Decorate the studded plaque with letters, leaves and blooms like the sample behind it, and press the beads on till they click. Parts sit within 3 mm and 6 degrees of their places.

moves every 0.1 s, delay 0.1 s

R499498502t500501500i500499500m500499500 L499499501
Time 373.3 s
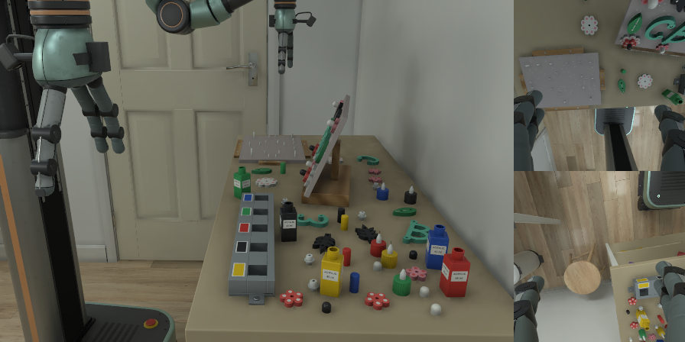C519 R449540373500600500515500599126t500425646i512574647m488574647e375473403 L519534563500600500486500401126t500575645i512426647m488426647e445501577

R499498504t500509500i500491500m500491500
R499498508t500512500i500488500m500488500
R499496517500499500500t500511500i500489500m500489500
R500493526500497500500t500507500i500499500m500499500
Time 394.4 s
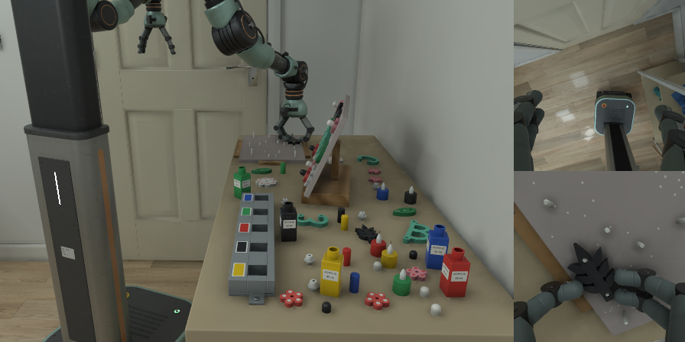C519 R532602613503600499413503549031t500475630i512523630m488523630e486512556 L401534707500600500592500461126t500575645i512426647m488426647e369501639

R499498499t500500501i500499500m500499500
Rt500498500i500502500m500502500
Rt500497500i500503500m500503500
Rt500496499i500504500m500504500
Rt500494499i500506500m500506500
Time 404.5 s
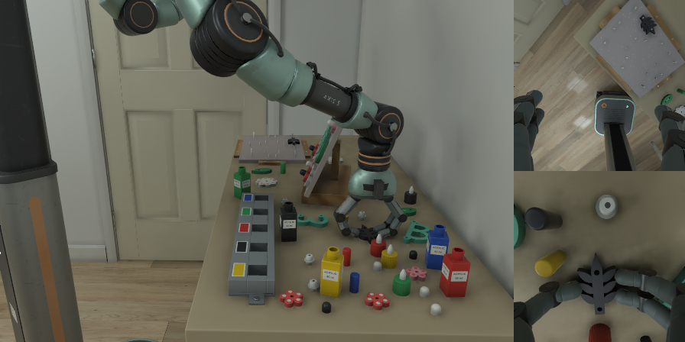C519 R555606448500600500600500506033t500474629i512524630m488523630e489508425 L477534611500600500566500425126t500575645i512426647m488426647e419501563

R498493500
R499487500
R500479500
R499467500500501500500t500504499
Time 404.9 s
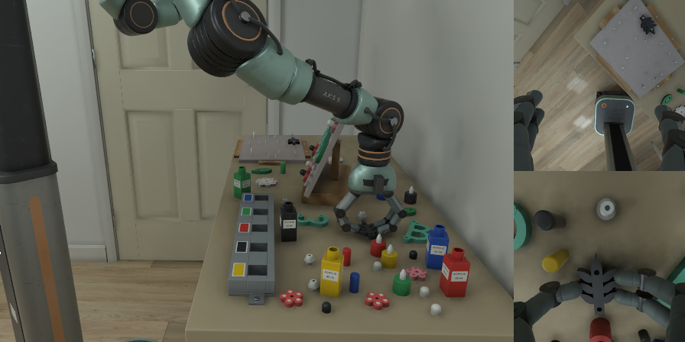C519 R555601448500600500600500507032t500474629i512523630m488523630e488508422 L477534611500600500566500425126t500575645i512426647m488426647e419501563

R499455500500503500500
R500446500501505500500
R500442501501506500500
R501439502500508501500
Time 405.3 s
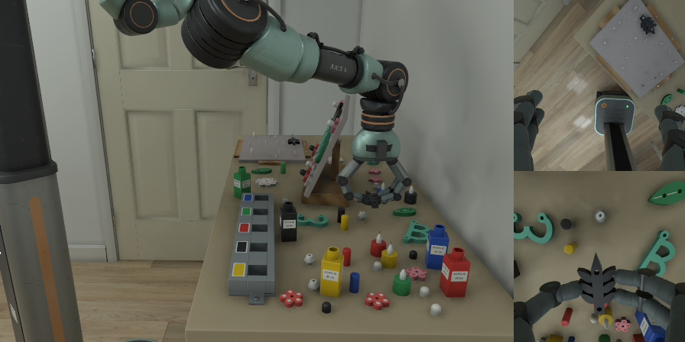C519 R556584448501600500600499502032t500474629i512523630m488523630e488503412 L477534610500600500566500425126t500575645i512426647m488426647e419501563

R502437503500510501500
R502440503500511501500
R501441503500512500500
R500448502500512500500
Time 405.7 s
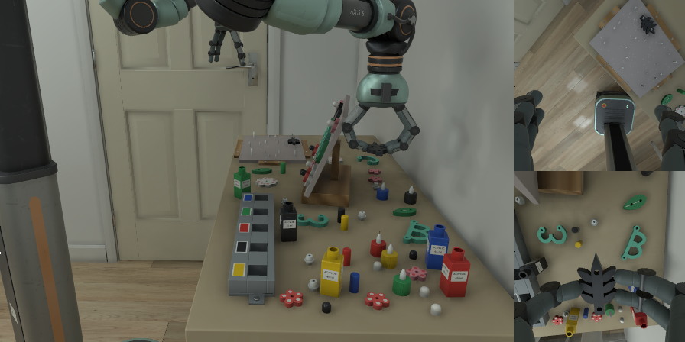C519 R557556449500600500599500485032t500474629i512523630m488523630e496486398 L477534611500600500566500425126t500575645i512426647m488426647e419501563

R499455502500510500500
R499467501500508501500
R499478501500506501500
R499489500501504500500
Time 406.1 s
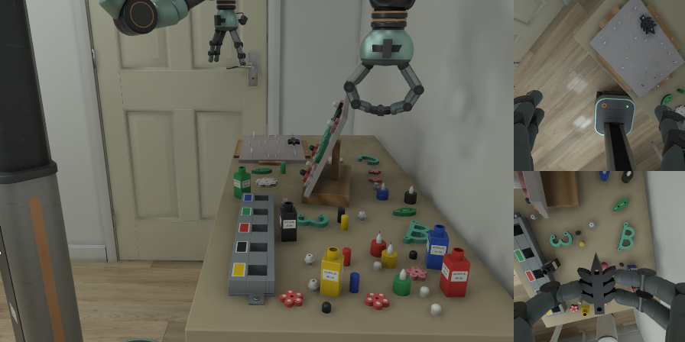C519 R557542450500600500597500474032t500474629i512523630m488523630e501475394 L477534611500600500566500425126t500575645i512426647m488426647e419501563

R499494500
R498498499500501500500
hold
hold
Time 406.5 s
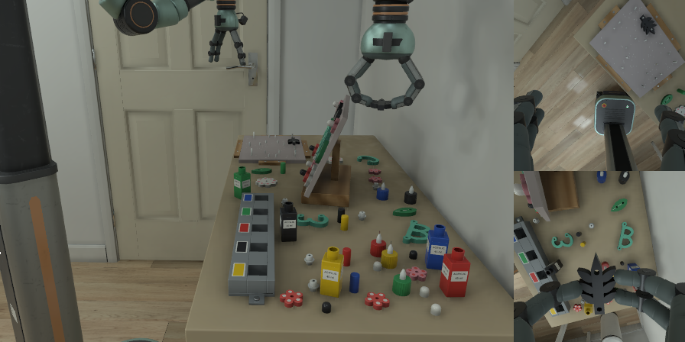C519 R557541450500600500596500471032t500474629i512523630m488523630e502472393 L477534611500600500566500425126t500575645i512426647m488426647e419501563

R498498500 B500500503
B502501511
B504503523
B506506535
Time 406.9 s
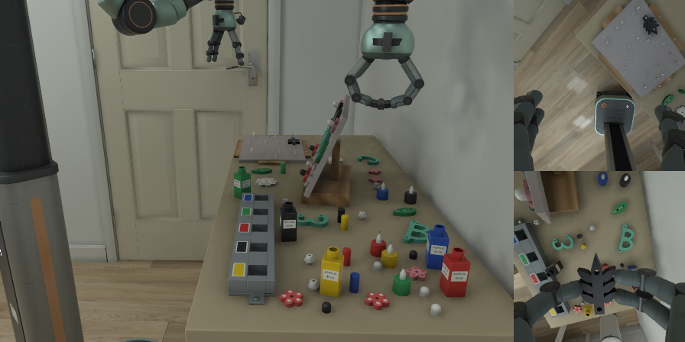C519 R558541453500600500596500473032t500474629i512523630m488523630e503472394 L475534612500600500567500426126t500575645i512426647m488426647e418501564

B508508546
B510509558
B511510565
B512512573
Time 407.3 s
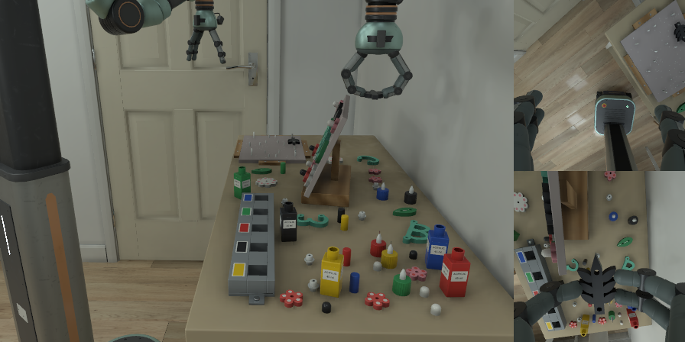C519 R560541481500600500599500487032t500474629i512523630m488523630e513473412 L456534627500600500577500436126t500575645i512426647m488426647e407501570

B513513577
B513513580
B513512581
B513512579
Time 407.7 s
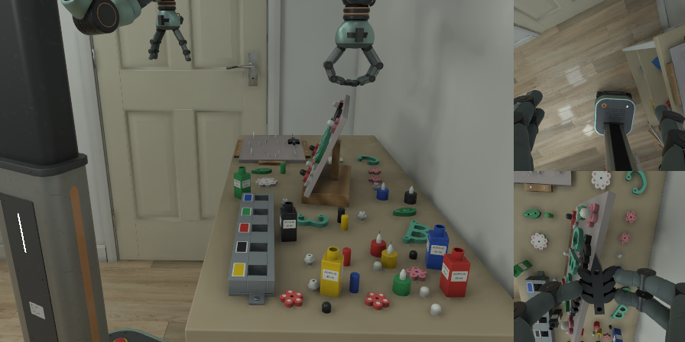C519 R556541525500600500600500509032t500474629i512523630m488523630e526472446 L421534643500600500589500455126t500575645i512426647m488426647e388501577

B513512577
B512512574
B510511566
B509509558
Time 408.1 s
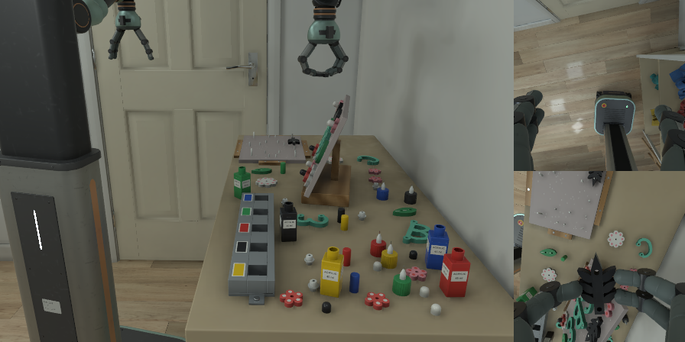C519 R543541565500600500595500531032t500474629i512523630m488523630e531472482 L386534651500600500597500476126t500575645i512426647m488426647e367501579

B508507546
B507505537
B504504524
B502502512
